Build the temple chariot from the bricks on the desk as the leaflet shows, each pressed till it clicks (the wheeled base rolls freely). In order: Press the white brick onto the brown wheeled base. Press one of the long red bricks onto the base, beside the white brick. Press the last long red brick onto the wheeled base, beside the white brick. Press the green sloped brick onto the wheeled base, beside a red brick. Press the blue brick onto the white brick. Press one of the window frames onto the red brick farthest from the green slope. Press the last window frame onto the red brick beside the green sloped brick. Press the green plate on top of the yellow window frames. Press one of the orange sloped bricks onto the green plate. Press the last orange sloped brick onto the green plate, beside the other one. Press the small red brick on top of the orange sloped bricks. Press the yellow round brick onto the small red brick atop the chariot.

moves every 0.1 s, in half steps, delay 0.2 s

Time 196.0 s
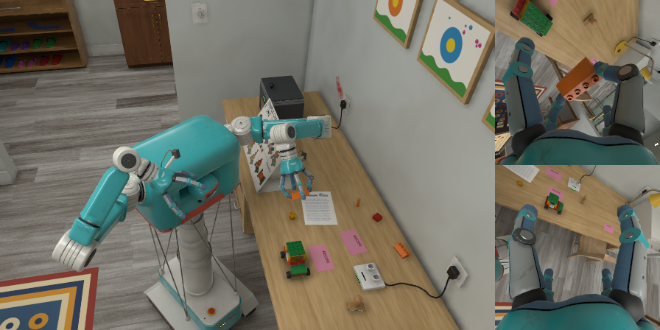C542 R456720461575566499484516403126t500427623i572500623m500572623r428500623e380732420 L545754496527582450596482521056t500538622i575500622m500468622r424500621e572739574

L503608500526498513500
L503610500526500513500
L504610502526500513500
L504612502526498513500
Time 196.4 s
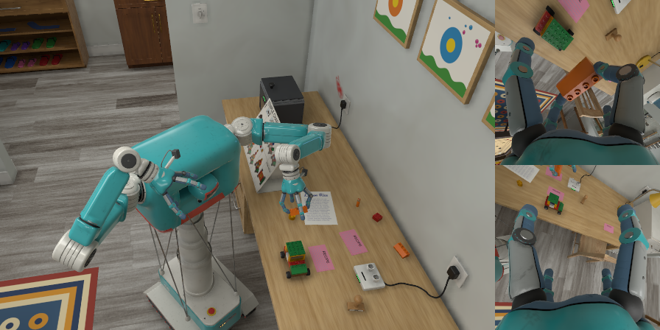C542 R456720461575566499484516403126t500427623i572500623m500572623r428500623e380732420 L546778496519592467597487519056t500538622i575500622m500468622r424500621e573749572

L504610499526498513500
L503606500525500514500
L503600500524500513500
L503582500519498509500
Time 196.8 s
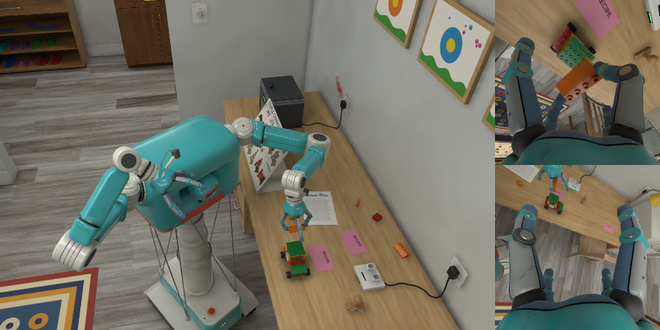C542 R456720460575566499484516403126t500427623i572500623m500572623r428500623e380732420 L547803496509599487598494518056t500538622i575500622m500468622r424500621e573761569

L503558500513498505500
L500530500507500503500
hold
hold
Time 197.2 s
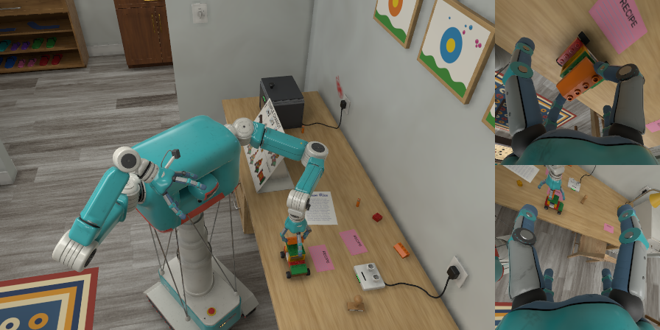C542 R456720460575566499484516403126t500427623i572500623m500572623r428500623e380732420 L548820497502600500598498518056t500538622i575500622m500468622r424500621e570770566

hold
hold
L503506500
L503514500
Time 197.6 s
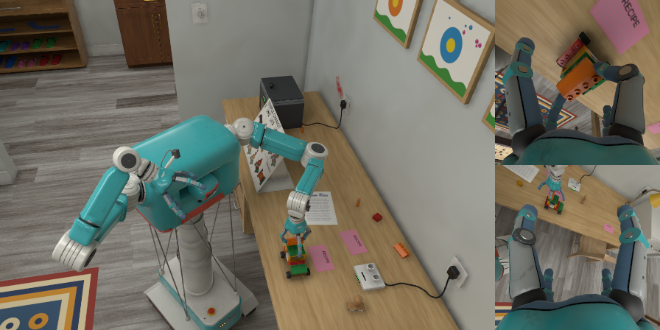C542 R456720461575566499484516403126t500427623i572500623m500572623r428500623e380732420 L548821497502600500598498518056t500538622i575500622m500468622r424500621e570771565

L501512502
L500506500
L500504500
L500504503
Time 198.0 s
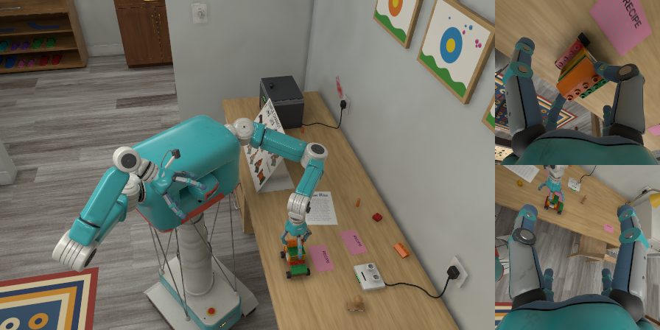C542 R456720460575566499484516403126t500427623i572500623m500572623r428500623e380732420 L548823497502600500598498518056t500538622i575500622m500468622r424500621e570772566

L500502503
hold
hold
L500506500
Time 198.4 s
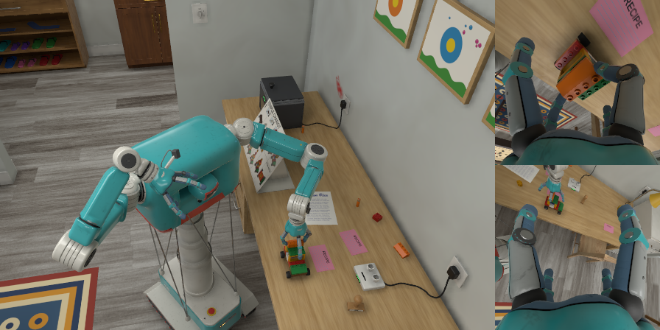C542 R456720461575566499484516403126t500427623i572500623m500572623r428500623e380732420 L548824497502600500598498518056t500538622i575500622m500468622r424500621e570773566

L498514501
L500520503
L500524503501500502500
L500528503
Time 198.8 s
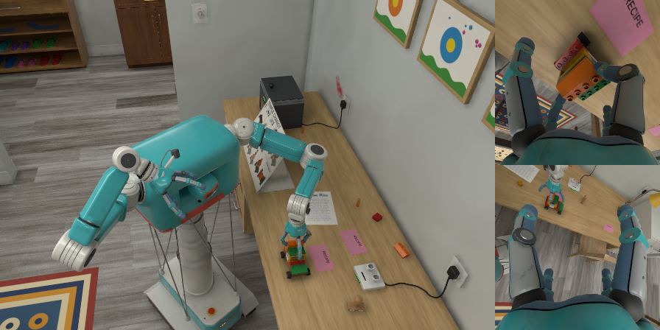C542 R456720461575566499484516403126t500427623i572500623m500572623r428500623e380732420 L548825496502600499598498518056t500537622i575500622m500468622r424500621e570773566

L501528504
hold
hold
hold
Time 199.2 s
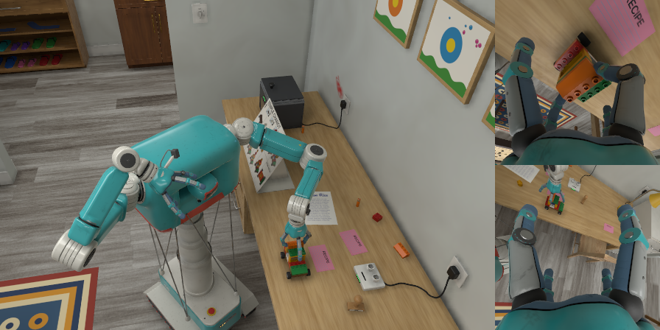C542 R455720461575566499484516403126t500427623i572500623m500572623r428500623e380732420 L548826496502600498598498518056t500537622i575500622m500468622r424500621e570774566

L499524506
L499520506
L499514506
L499508506
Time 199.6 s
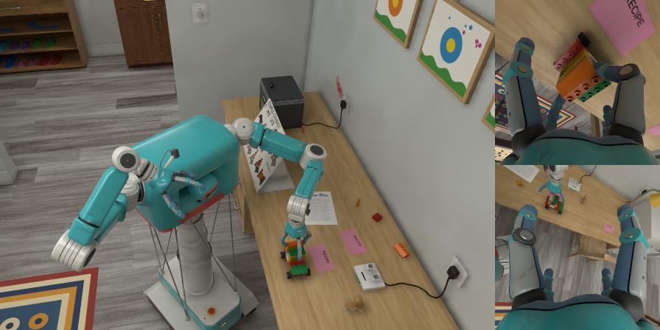C542 R455720461575566499484516403126t500427623i572500623m500572623r428500623e380732420 L548826496502600499598498518056t500538622i575500622m500468622r424500621e570774566

L501502504
L500500503
hold
hold
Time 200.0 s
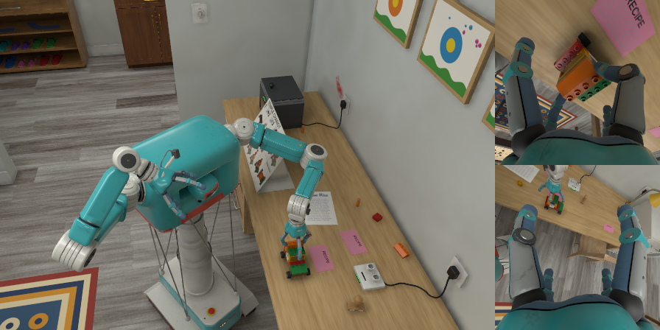C542 R456720461575566499484516403126t500427623i572500623m500572623r428500623e380732420 L548825497502600500598498518056t500537622i575500622m500468622r424500621e570773566

Lt500468488m500545473r501500500
Lt500482497i499500501m500529490r501500501
Lt500504505i498500501m500497505r502500501
Lt500528503m500470504r502500502
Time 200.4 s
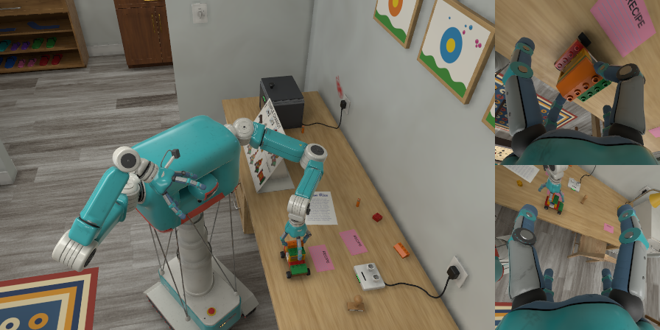C542 R456720461575566499484516403126t500427623i572500623m500572623r428500623e380732420 L548825497502600500598498518056t500538622i575500622m500468622r425500621e570773566

Lt500533499i498500501m500461499
Lt500524497m500468496
Lt500511497m500483496
Lt500505498m500493498
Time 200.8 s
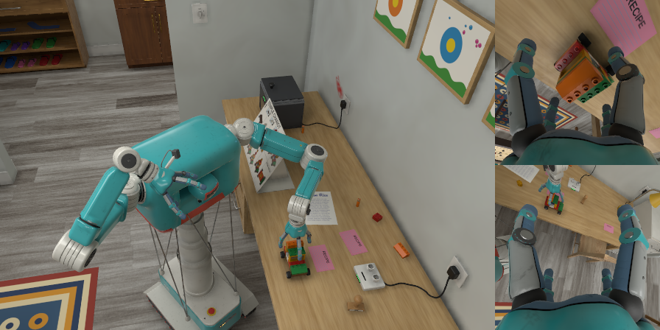C542 R456720460575566499484516403126t500427623i572500623m500572623r428500623e380732420 L548826497501600500598499518114t500566625i574500623m500438626r426500623e570774566

hold
L500476500496502498500t500501500
L498438501492502496500
L496412508480500489500
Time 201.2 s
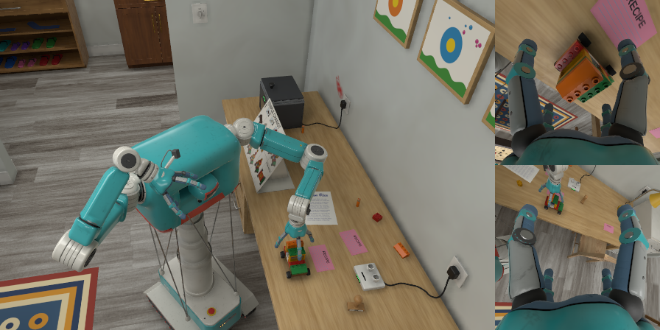C542 R456720460575566499484516403126t500427623i572500623m500572623r428500623e380732420 L548826497502600499598499517126t500573623i573500623m500428624r427500623e570774566

L490410517463500479500
L486420525453500475500
L484432526453500475500
L488442521457500477500
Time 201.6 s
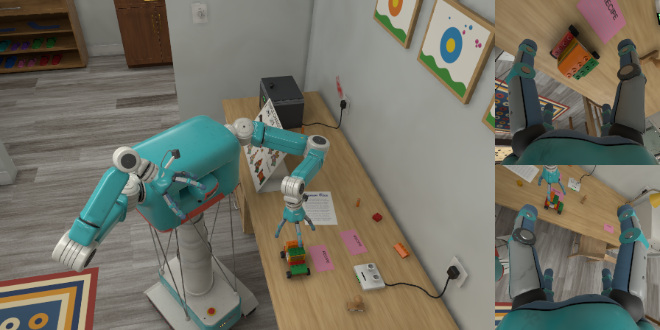C542 R456720460575566499484517403126t500427623i572500623m500572623r428500623e380732420 L548810497511598483598492518126t500573623i573500623m500428623r427500623e573766571

L490456517466500483500e506484543
L494472512478500489500
L496486505
hold
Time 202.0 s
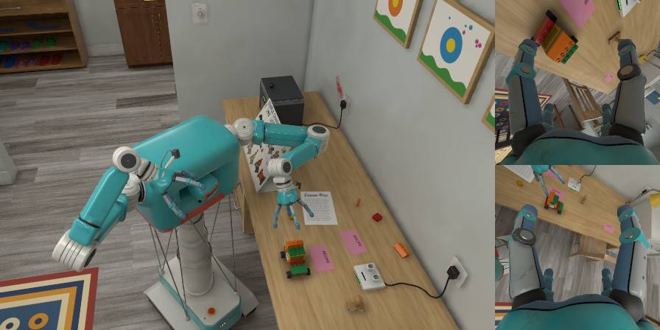C542 R456720461575566499484516403126t500427623i572500623m500572623r428500623e380732420 L545797501526584453596482522126t500573623i573500623m500428623r427500623e575762583

hold
hold
hold
L501498502
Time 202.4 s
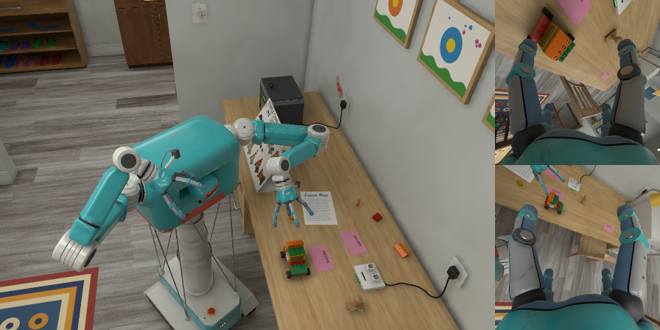C542 R456720460575566499484516403126t500427623i572500623m500572623r428500623e380732420 L545795502528582450596481523126t500573623i573500623m500428623r427500623e575762584

hold
hold
hold
B505500500
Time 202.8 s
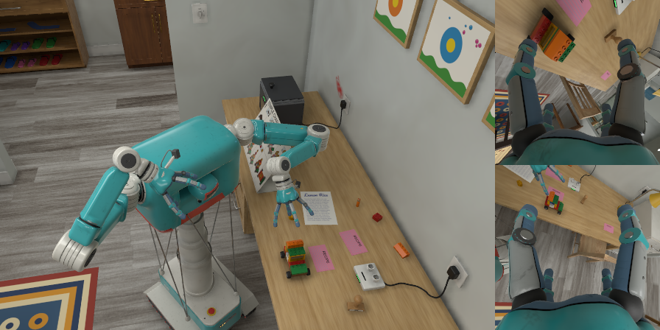C542 R456720461575566499484516403126t500427623i572500623m500572623r428500623e380732420 L545796502528582450596481523126t500573623i573500623m500428623r427500623e575762585

B517500500
B530500500
B538499496
B537499495
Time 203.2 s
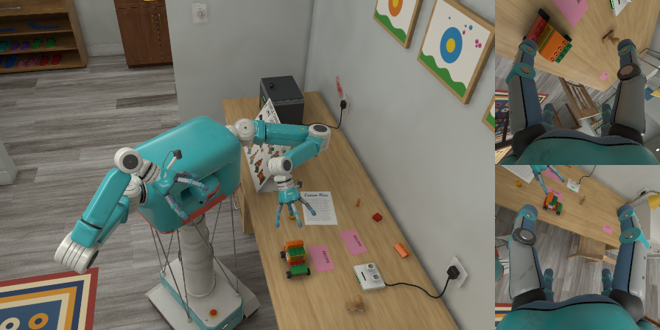C542 R459719458575566499485516402126t500427623i572500623m500572623r428500623e383732417 L548795500529582450595481524126t500573623i573500623m500428623r427500623e577762583

B527499494
B513499493
B508499486
B512498473
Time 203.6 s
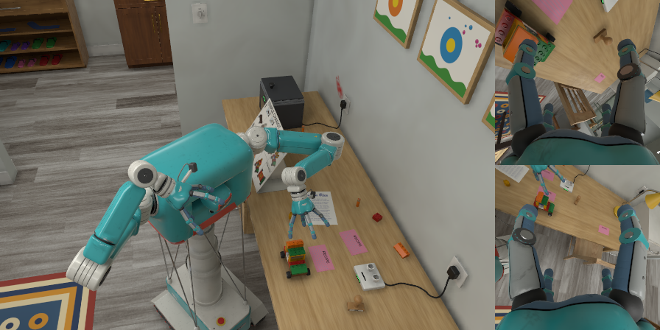C542 R469720446575566499484517403126t500427623i572500623m500572623r428500623e393732407 L558796488528582451595481523126t500573623i573500623m500428623r427500623e587762572

L502500496 B518497455
L501502492 B523497443
R497498500 B526496437
B526494442
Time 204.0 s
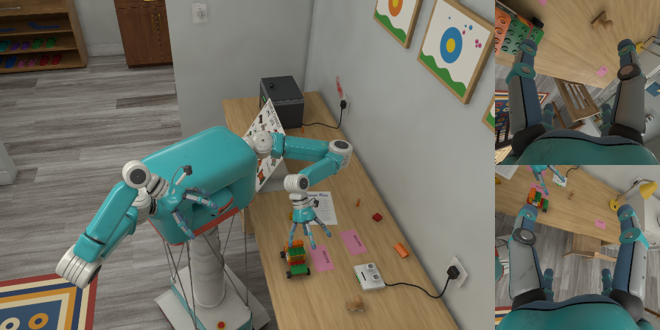C542 R464720441575566492475516405126t500427623i572500623m500572623r428500623e387732407 L557796473523582448597481513126t500573623i573500623m500428623r427500623e593762557

B523492455
B518491473
B512489493
R502496504 L501496506
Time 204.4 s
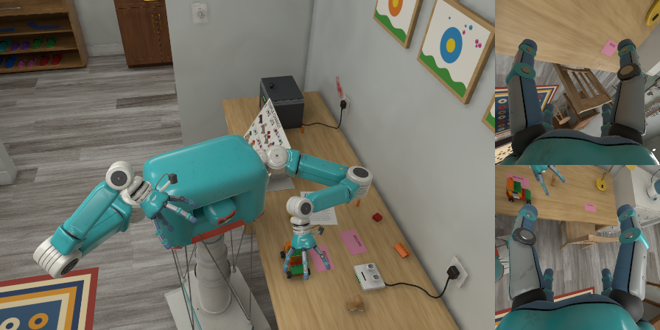C542 R452720432571566476456517412126t500427623i572500623m500572623r428500623e369732416 L550796444512582444598481493126t500573623i573500623m500428623r427500623e603762518

hold
hold
hold
hold
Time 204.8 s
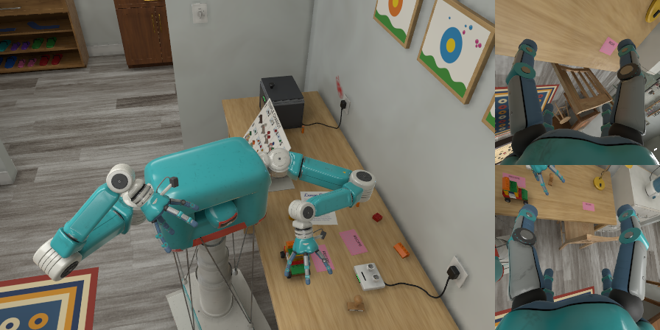C542 R454720430571566477456516412126t500427623i572500623m500572623r428500623e369732414 L552796443512582444598481493126t500573623i573500623m500428623r427500623e604762513

hold
hold
hold
hold
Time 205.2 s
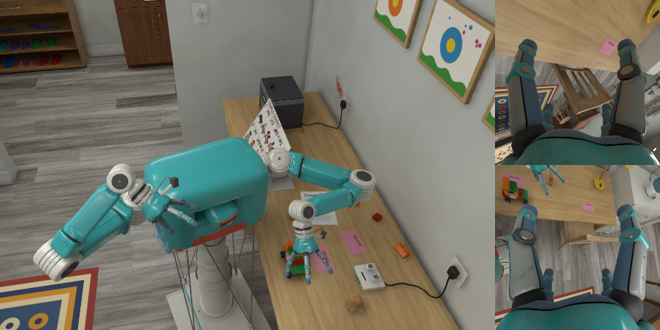C542 R454720430571566477456516412126t500427623i572500623m500572623r428500623e370732414 L552796443512582444598481493126t500573623i573500623m500428623r427500623e604762513

hold
L534504501506518489500 B500500500
L567512501514538478500
L587518502517548475500
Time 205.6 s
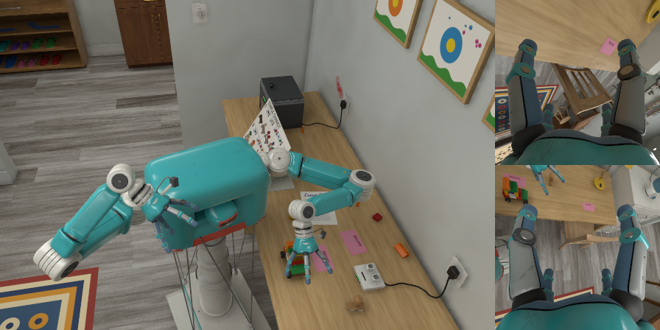C542 R454720430571566477456516412126t500427623i572500623m500572623r428500623e370732414 L553796443512582444598480491126t500573623i573500623m500428623r427500623e604762513

L592518508516554472500
L593518511516556472500
L592520508518556473500
L593520511517558475500
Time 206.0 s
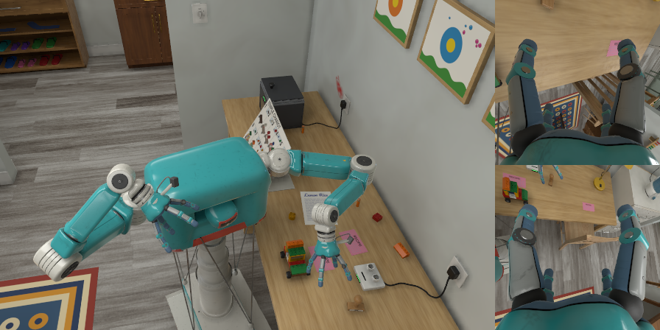C542 R454720430572566477456516412126t500427623i572500623m500572623r428500623e370732413 L572800444509587451582465454126t500573623i573500623m500428623r427500623e608756528

L591518520516558477500
L589518526514560475500
L588520530514560478500
L587520535513560480500e498486526
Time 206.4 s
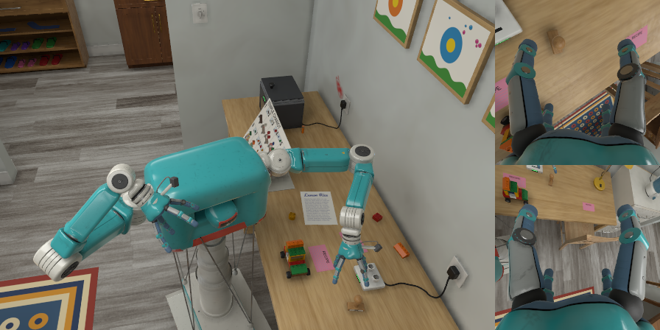C542 R454720430571566477456516412126t500427623i572500623m500572623r428500623e370732414 L593805448506591460547462420126t500573623i573500623m500428623r427500623e609752538

L586520539513562480500e498488526
L583518544513562483500e498494519
L582518551513562483500
R499498502 L580518557512562484500
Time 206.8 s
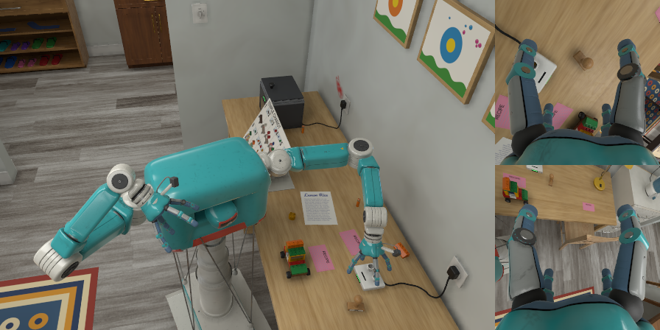C542 R454720430572566477456516412126t500427623i572500623m500572623r428500623e370732414 L612810456502595468501468405126t500573623i573500623m500428623r427500623e608750544

L576520562513564487500
L572520564511564489500
L568520565511564489500
L563520566510564490500
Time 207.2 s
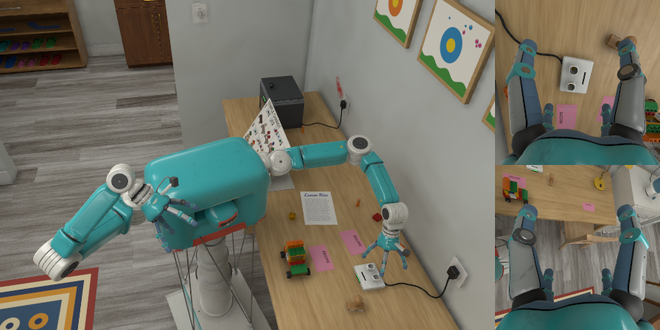C542 R454720430571566477456516412126t500427623i572500623m500572623r428500623e370732414 L630815469499597477454479414126t500573623i573500623m500428623r427500623e608749548

L555518566509564492500
L549518568509564495500
L543520569509564495500
L535520570508566496500
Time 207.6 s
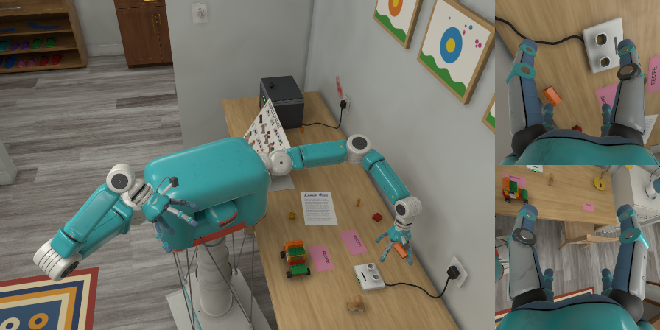C542 R454720430571566477456516412126t500427623i572500623m500572623r428500623e370732414 L642819482496599484422488439126t500573623i573500623m500428623r427500623e608750551

L528520572507564498500
L519520573507564501500
L514522574506564502500
L512528570506562502500
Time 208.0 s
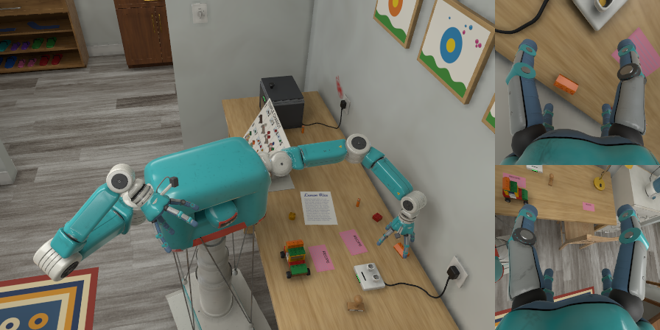C542 R454720430571566477456516412126t500427623i572500623m500572623r428500623e370732414 L650825500493600495401492488126t500573623i573500623m500428623r427500623e607751554

L511532564506558502500
L508538549505544504500
L504540534502530504500
L502526517502516501500
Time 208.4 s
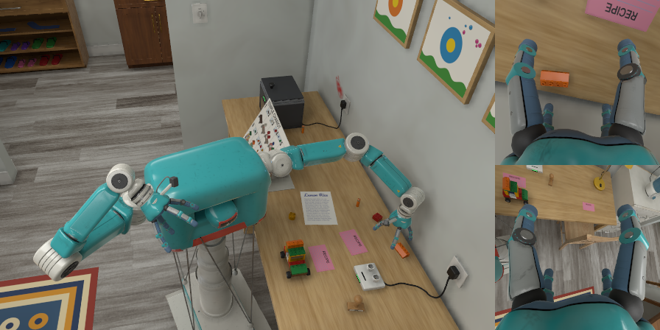C542 R454720430571566477456516412126t500427623i572500623m500572623r428500623e370732414 L653832514490599503406489532126t500573623i573500623m500428623r427500623e607752557

hold
L500496500500500500500
L498496499
L500498497
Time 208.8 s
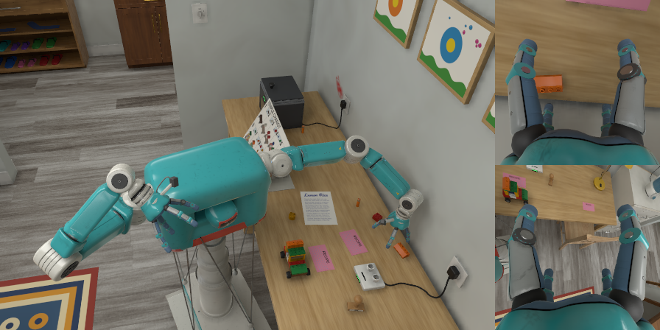C542 R454720430571566477456516412126t500427623i572500623m500572623r428500623e370732414 L653837517489599505410488541126t500573623i573500623m500428623r427500623e607755557

L508502486496496495500
L516508477495490491500
L513520480496492492500
L507530491
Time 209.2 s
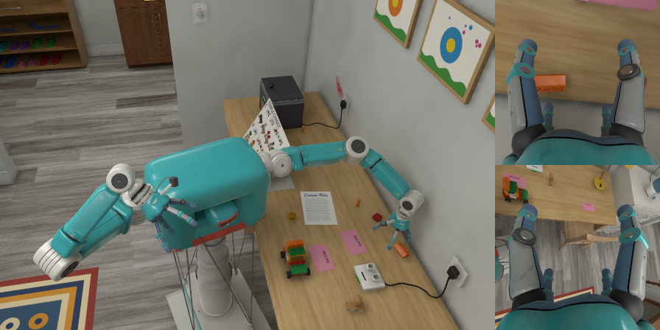C542 R454720430571566477456516412126t500427623i572500623m500572623r428500623e370732414 L654837515491600503408491539126t500573623i573500623m500428623r427500623e607756556

L502536497500498497500
L500536500
L499528502
L499516502
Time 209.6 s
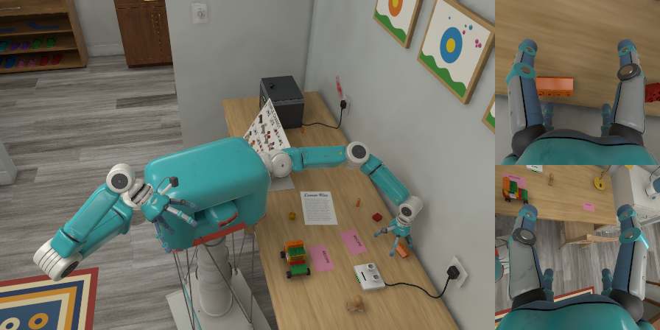C542 R454720430571566477456516412126t500427623i572500623m500572623r428500623e370732414 L656845513494600502407494536126t500573623i573500623m500428623r427500623e608761554

L497506500
L492500501
L482496504
L472496506
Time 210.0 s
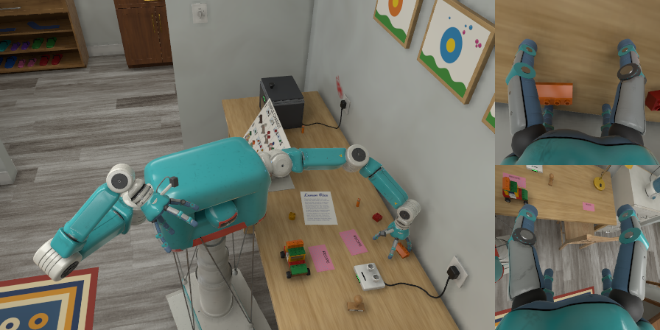C542 R454720430571566477456516412126t500427623i572500623m500572623r428500623e370732414 L656848513495600502407494536126t500573623i573500623m500428623r427500623e608763553

L467498507
L466498504
L468496506
L468496506
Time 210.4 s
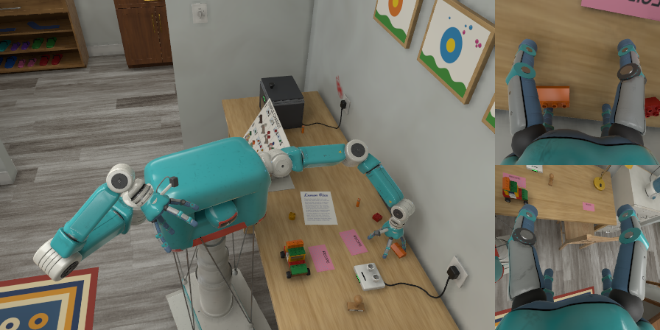C542 R454720430571566477456516412126t500427623i572500623m500572623r428500623e370732414 L649848514495600502407494536126t500573623i573500623m500428623r427500623e607760557

L467496507
L467498507
L468498506
L468498506
